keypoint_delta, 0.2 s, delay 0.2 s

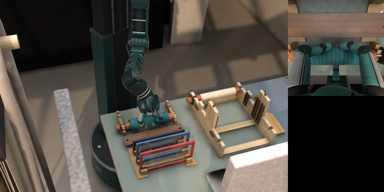R 43 1195 1057, 4 99 -14, -97 7 22, 45, tips 0 -22 149, 18 10 151, -43 25 152. Base. Camera 1238, 1 70 72, 100 -2 0

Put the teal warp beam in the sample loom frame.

R501460501484502503515500496t500505498i485491492m525486494 B500500500
